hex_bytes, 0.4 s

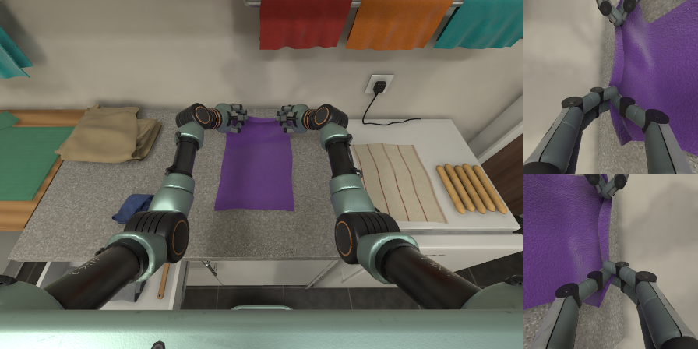R 69 575 622, -49 57 66, 0 -76 65, 0, tips 0 -8 146, 12 -3 145, -12 4 147. L -67 573 623, 49 57 66, 0 76 -65, 0, tips 0 8 144, 12 1 144, -12 -6 146. Base. Head 0 56. Camera 829, 0 83 55, 100 0 0

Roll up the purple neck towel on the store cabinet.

7F880780F800800800FFF8008008008008008008008008007F77F980E800800800FFF800800800800800800800800800800800800800800
